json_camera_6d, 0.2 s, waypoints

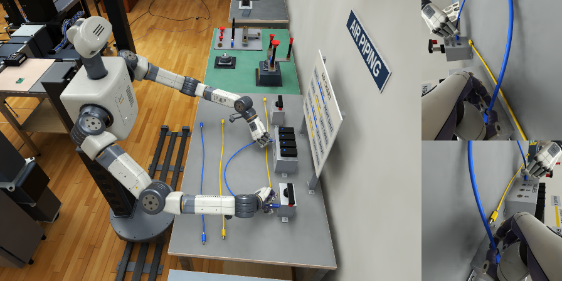R 252 268 1118, 72 54 43, 6 -67 74, 0, tips 19 37 104, 19 53 106, 7 45 62, -10 42 56, -22 41 51. L 280 7 1359, 74 47 49, 10 -79 60, 0, tips 18 -35 106, 19 -56 108, 7 -43 74, -10 -40 66, -22 -39 59. Base. Camera 1895, -4 -68 -73
{"right": {"position": [0.252, 0.268, 1.118], "rotation": [-0.687, 0.507, 0.521, 0.064, -0.672, 0.738], "gripper": 0.000, "thumb": [0.019, 0.037, 0.104], "index": [0.019, 0.053, 0.106], "middle": [0.007, 0.045, 0.062], "ring": [-0.010, 0.042, 0.056], "little": [-0.022, 0.041, 0.051]}, "left": {"position": [0.280, 0.007, 1.359], "rotation": [-0.667, 0.397, 0.630, 0.100, -0.791, 0.604], "gripper": 0.000, "thumb": [0.018, -0.035, 0.106], "index": [0.019, -0.056, 0.108], "middle": [0.007, -0.043, 0.074], "ring": [-0.010, -0.040, 0.066], "little": [-0.022, -0.039, 0.059]}, "base": [0.000, 0.000, 0.000]}

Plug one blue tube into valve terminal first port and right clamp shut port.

{"right": {"position": [0.262, 0.267, 1.115], "rotation": [-0.684, 0.506, 0.526, 0.067, -0.673, 0.736], "gripper": 0.000, "thumb": [0.018, 0.044, 0.102], "index": [0.020, 0.045, 0.103], "middle": [0.007, 0.045, 0.063], "ring": [-0.010, 0.042, 0.056], "little": [-0.021, 0.041, 0.051]}, "left": {"position": [0.282, 0.010, 1.361], "rotation": [-0.670, 0.392, 0.630, 0.104, -0.791, 0.603], "gripper": 0.000, "thumb": [0.018, -0.036, 0.105], "index": [0.020, -0.051, 0.107], "middle": [0.007, -0.043, 0.074], "ring": [-0.010, -0.040, 0.066], "little": [-0.021, -0.039, 0.059]}, "base": [0.000, 0.000, 0.000]}
